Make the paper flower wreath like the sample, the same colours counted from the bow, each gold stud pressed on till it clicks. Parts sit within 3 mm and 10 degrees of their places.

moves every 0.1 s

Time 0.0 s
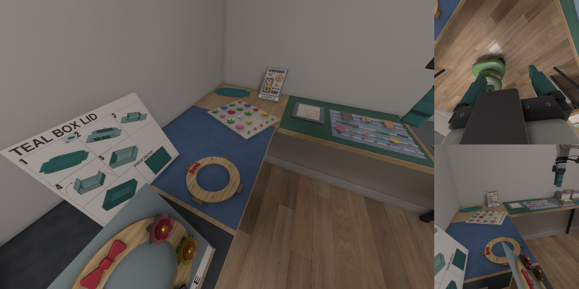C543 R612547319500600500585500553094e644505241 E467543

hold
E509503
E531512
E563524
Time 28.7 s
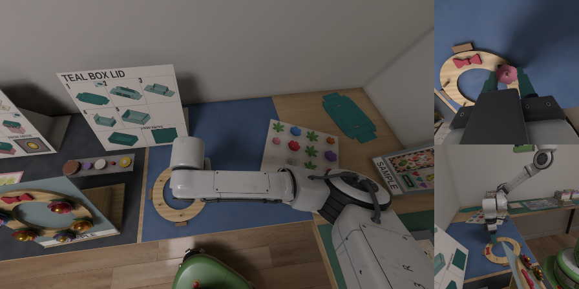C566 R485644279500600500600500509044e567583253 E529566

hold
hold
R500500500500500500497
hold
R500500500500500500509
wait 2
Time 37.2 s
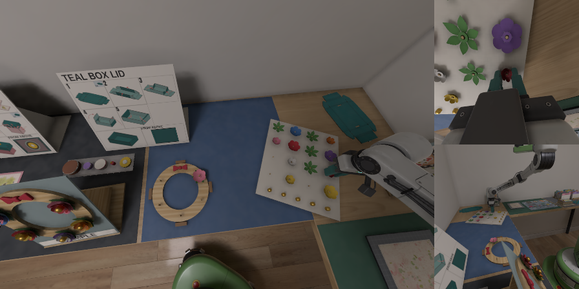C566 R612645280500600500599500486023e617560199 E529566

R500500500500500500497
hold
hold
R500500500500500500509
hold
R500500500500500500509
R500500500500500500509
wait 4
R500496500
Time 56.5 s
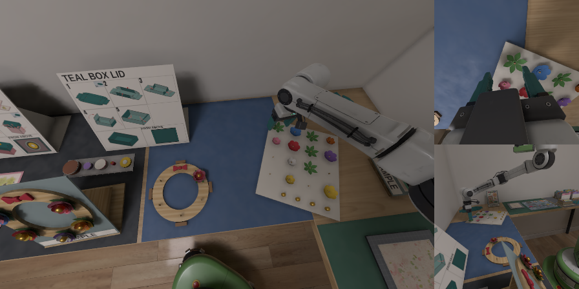C566 R568638331500600499597500523067e591558250 E529566

R515507510
R508507505501499500500
R503506502
R502504501
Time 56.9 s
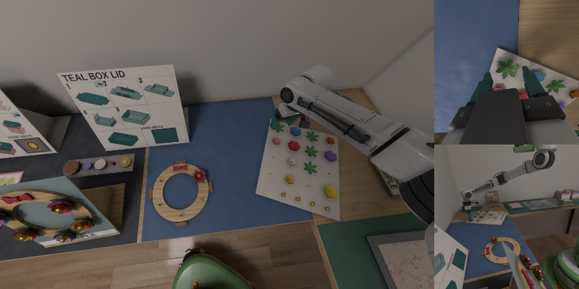C566 R571641333500600500597500525067e589559252 E529566

R500502500
hold
hold
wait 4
R500507501
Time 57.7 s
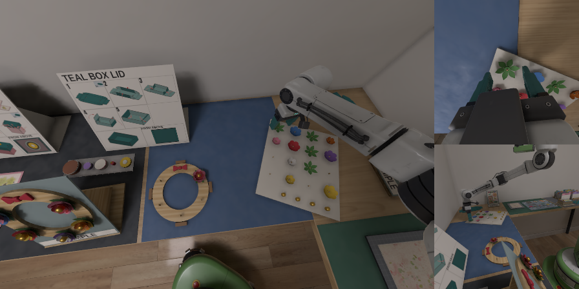C566 R571641333500600500597500524067e589559251 E529566

R501514501500499500500
R500513501
R500507501
hold
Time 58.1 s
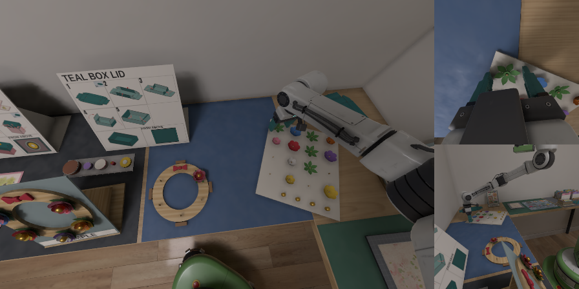C566 R572646333500600500597500525067e587562252 E529566

hold
R501500499500500500497
R501500499500500500496
hold
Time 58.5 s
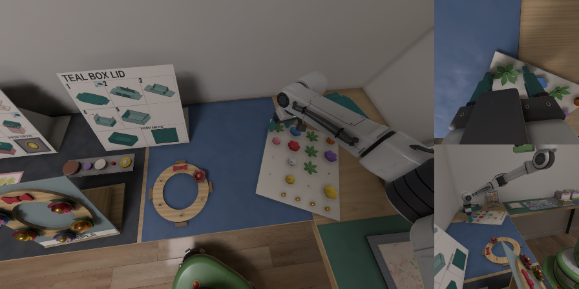C566 R572646333500600500597500525067e587562252 E529566

hold
hold
R499499500500500500497
hold
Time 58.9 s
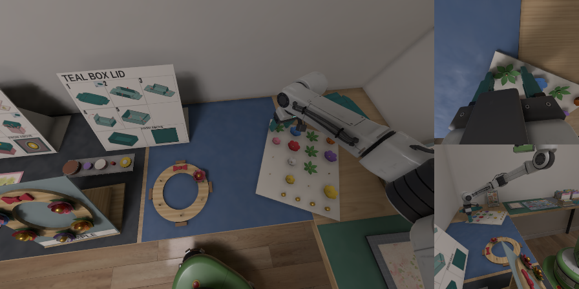C566 R572646333500600500597500525060e587562252 E529566

R500499500500500500497
hold
hold
R500500500
hold
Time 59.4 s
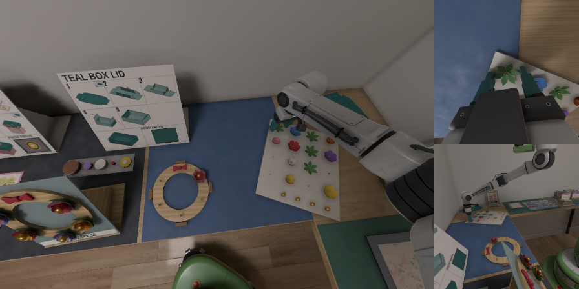C566 R572646333500600500597500525057e587562252 E529566

hold
R500497500
R500492500
R499484499e507489499
R496478496500501500500e510486498
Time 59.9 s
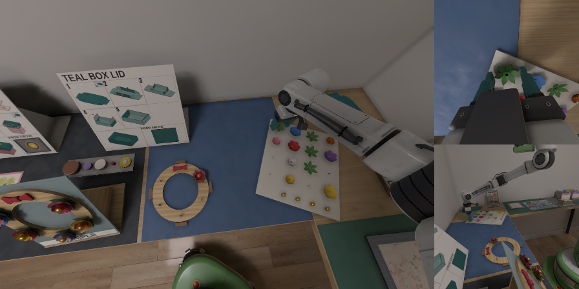C566 R572643333500600500597500525057e588560252 E529566

R486475487e514488494
R476477478499502500500e516492488
R467483470e516496486
R461489465500502500500e513501486
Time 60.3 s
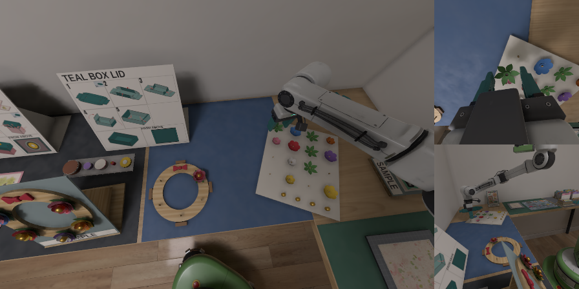C566 R562634325500600500597500523057e595556247 E529566

R459494461500502500500e510505487
R458497461500502500500e506507490
R458500461499502500500e502509493
R458500462499502501500e499510496
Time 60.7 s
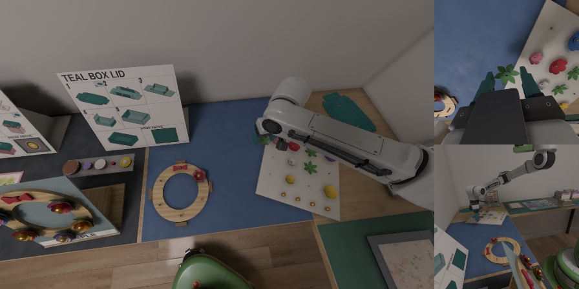C566 R544632309501600500598499520057e598559243 E529566

R458500462499502501500e497511498
R458500462500502500500e494512500
R458500461500502500500e491513502
R458500461e489513504
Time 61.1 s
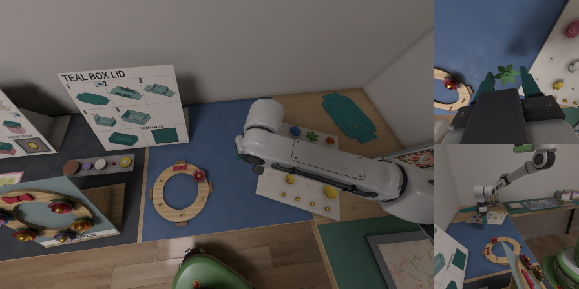C566 R526632293500600501599500517057e595564243 E529566

R458500462499502500500e486515507
R458500462e482516509
R458500462500502500500e479517509
R459500462500502500500e477517510
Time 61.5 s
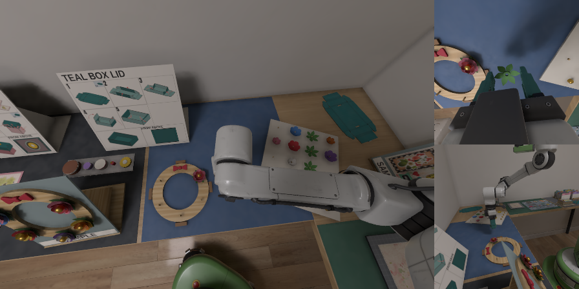C566 R508632277500600500599500514057e588571246 E529566

R460500464500502501500e475517510
R463500466e473516510
R470500472499502500500
R476500478
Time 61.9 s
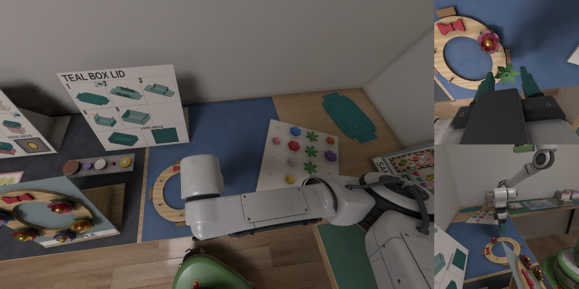C566 R493632263500600500599500512057e577577250 E529566

R483500484500502500500
R488500489
R494501494
R498501498
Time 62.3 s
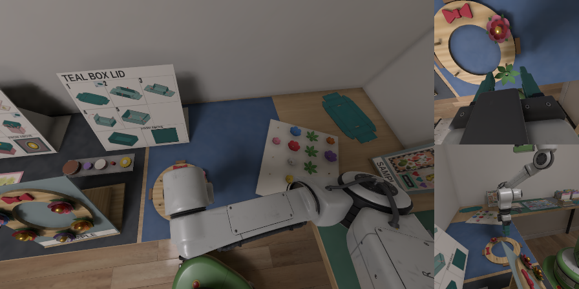C566 R487632258500600500600500510057e572581252 E529566

hold
R500500500
hold
R500500500
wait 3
R500505500
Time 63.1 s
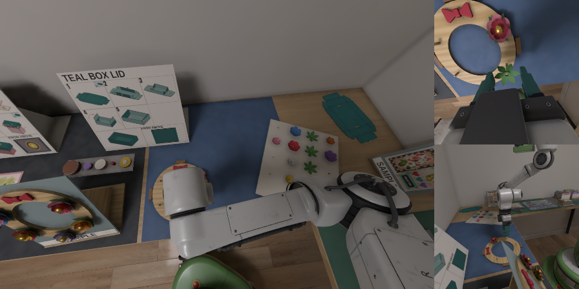C566 R487633258500600500600500510057e572581251 E529566

R500511500
R500513499
R500513500
R500511500
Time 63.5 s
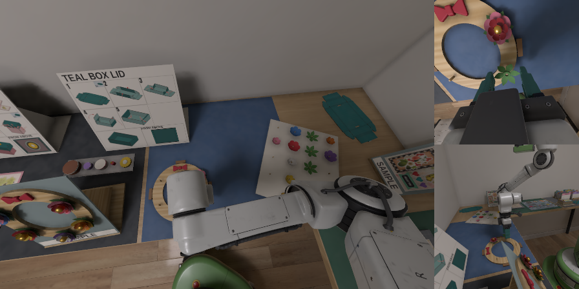C566 R487639258500600500599500510057e572583250 E529566

R500508500
R500505500
R500504500
R500503500
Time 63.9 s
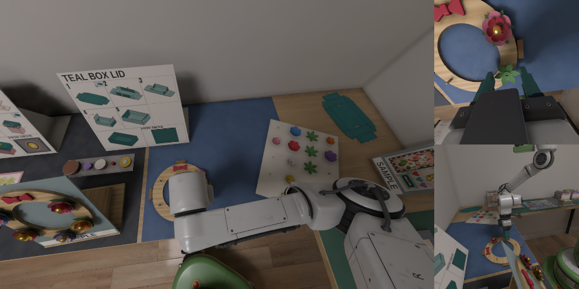C566 R487641258500600500600500510057e572584249 E529566

R500504500e500498501
R500507500
R500510500
R500510499
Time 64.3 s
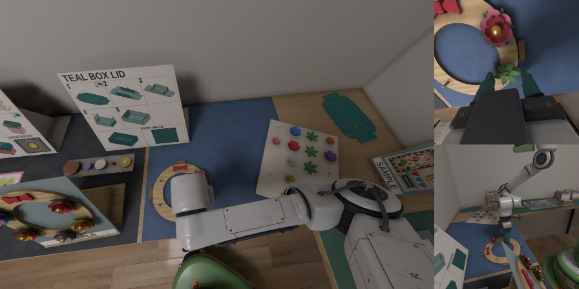C566 R487645258500600500599500510057e572584249 E529566

R500507499
hold
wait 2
R500500500500500500510
hold
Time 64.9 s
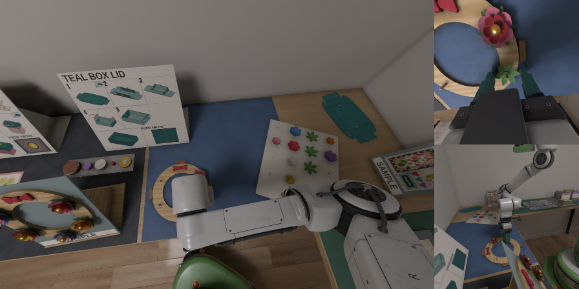C566 R487646258500600500599500510057e572585248 E529566

hold
hold
hold
hold
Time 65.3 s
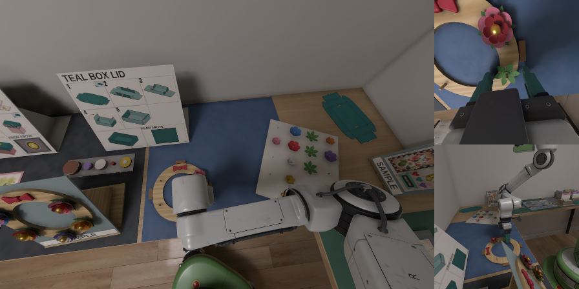C566 R487646258500600500599500510067e572585248 E529566

hold
hold
R500492500500500500497
R502484501
R511480502500499500500
